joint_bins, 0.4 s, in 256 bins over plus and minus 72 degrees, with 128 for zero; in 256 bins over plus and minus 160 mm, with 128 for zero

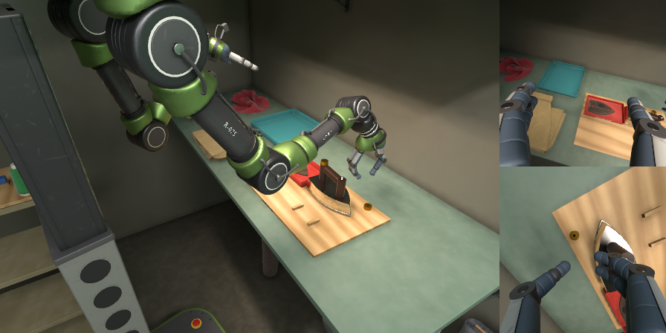R joints -2 27 78 -21 -70 -147, 686 -242 1049, 0 0 -100, -86 51 0, 35, tips 0 -27 146, 12 25 147, -12 25 147. L joints 14 9 142 52 -100 90, 550 223 1334, 82 0 -58, 0 -100 1, 126, tips 0 75 145, 12 -74 147, -12 -74 147. Torso joints 804. Base. Camera -109 -708 1646, 49 68 -55, 79 -61 -4

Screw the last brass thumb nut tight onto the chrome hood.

134 129 110 142 151 107 69 128 128 128 128 128 128 128 128 128 128 128 128 128 128 128 255 128 128 128 128 128 128 128 128 128 128 128 128 128
